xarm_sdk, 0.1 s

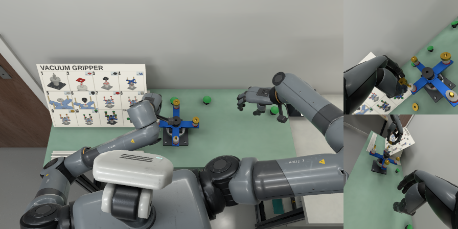R 358 -454 210, 1 0 -100, 71 71 1, 36, tips 17 21 123, 26 73 125, 6 73 125, -13 40 67. L 439 -113 198, -1 -1 -100, -93 37 1, 18, tips 17 -28 124, 25 -64 125, 6 -63 125, -13 -42 57. Camera -40 -46 1141, 43 -12 -89, -26 -97 0
right.set_servo_cartesian([357.9, -454.2, 210.5, 179.7, 0.5, 135.0])
right.set_gripper_position(317)
right.move_thumb(16.6, 20.7, 123.2)
right.move_index(25.9, 73.0, 124.6)
right.move_middle(5.6, 73.0, 125.1)
right.move_ring(-13.1, 40.1, 66.7)
left.set_servo_cartesian([439.1, -112.9, 197.8, 179.6, -0.5, -111.8])
left.set_gripper_position(163)
left.move_thumb(16.8, -28.3, 123.7)
left.move_index(25.0, -63.9, 125.0)
left.move_middle(5.6, -62.6, 124.9)
left.move_ring(-13.5, -41.8, 57.0)

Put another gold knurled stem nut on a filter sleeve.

right.set_servo_cartesian([358.3, -453.3, 210.8, 179.7, 0.6, 135.0])
right.move_thumb(16.7, 20.7, 123.2)
right.move_index(26.4, 73.5, 124.8)
right.move_middle(5.6, 73.3, 125.0)
right.move_ring(-13.3, 40.1, 66.1)
left.set_servo_cartesian([439.4, -112.4, 190.9, 179.7, -0.6, -112.1])
left.set_gripper_position(31)
left.move_thumb(18.0, -41.0, 120.5)
left.move_index(25.0, -57.5, 123.3)
left.move_middle(5.6, -55.9, 122.2)
left.move_ring(-13.3, -41.8, 57.2)
